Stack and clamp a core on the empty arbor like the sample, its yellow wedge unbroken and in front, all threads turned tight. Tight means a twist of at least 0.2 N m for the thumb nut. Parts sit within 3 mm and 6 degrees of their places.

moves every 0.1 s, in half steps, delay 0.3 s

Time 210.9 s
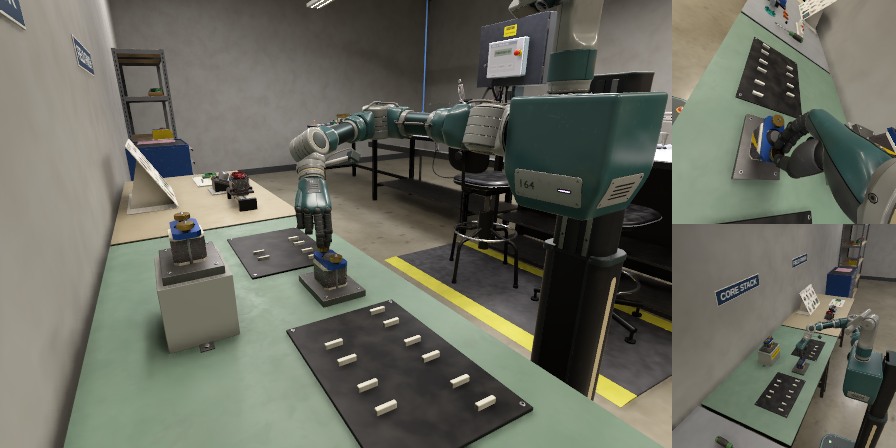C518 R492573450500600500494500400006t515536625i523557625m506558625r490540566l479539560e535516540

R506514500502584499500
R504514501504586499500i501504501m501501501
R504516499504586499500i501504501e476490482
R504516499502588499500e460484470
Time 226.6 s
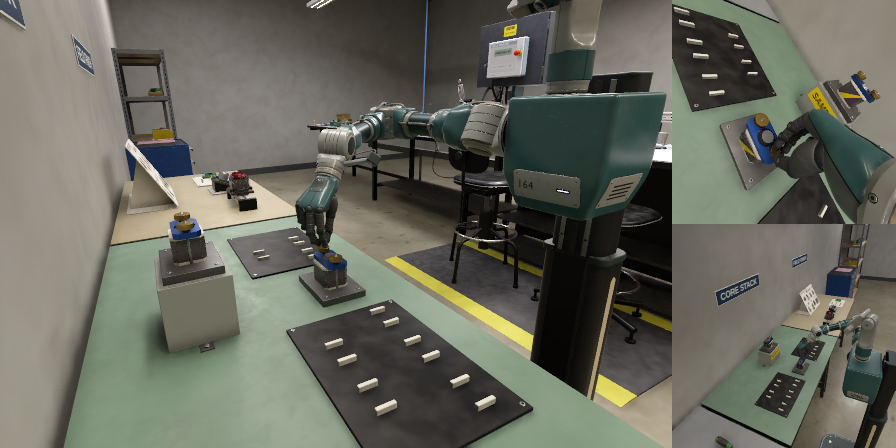C518 R492573450501600501465501406006t515536624i523557625m506557625r490540566l479539560e538516543

R504518499
R504526501500496500500
R503536503502504499500m500502501
R504546505502510499500t500501500i501503502
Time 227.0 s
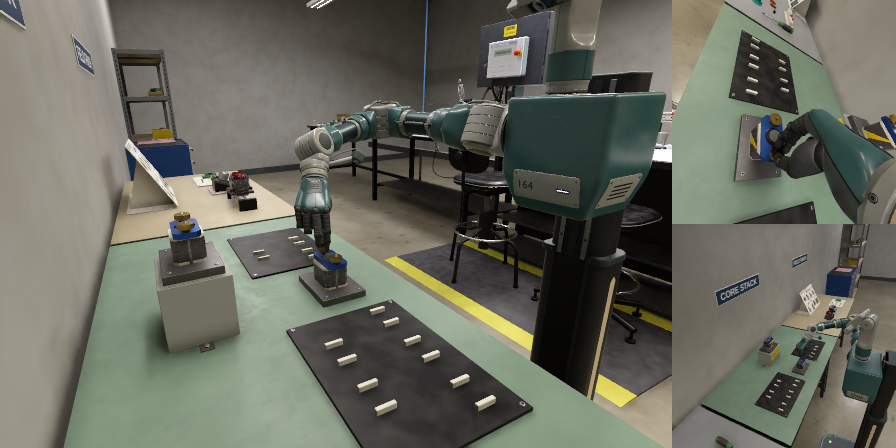C518 R492573450500600500504500400005t515536624i523557625m506556625r490540566l479539560e534514539

R502548508504534499500i501504502m500504502
R502548508505562496500t501503500i501505503
R502548508505576496500i501507503m500504503
R502548508505580495500t505503500m500504503
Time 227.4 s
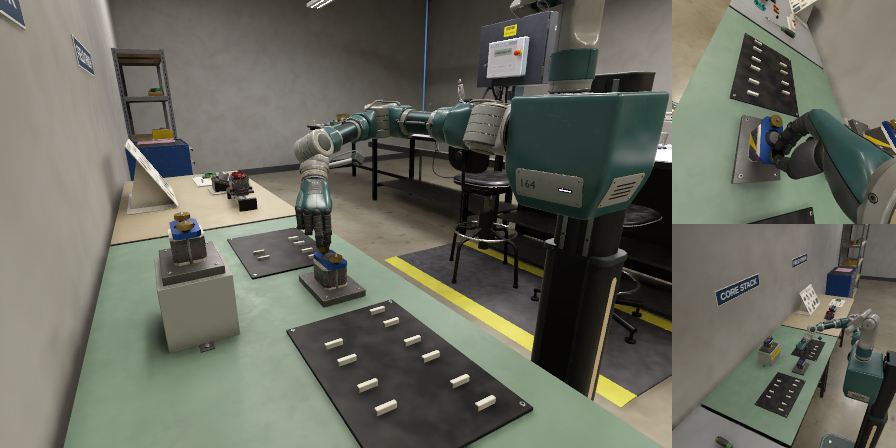C518 R492574449499600498499498400005t514534625i523554624m506555624r490540566l479539560e535515540

R502548508505580495500i502511504
R502548508505582495500t509503499i502513504
R503548510505584495500t512503500i503515505m500502504
R502546508504588493500t513503500i503517505
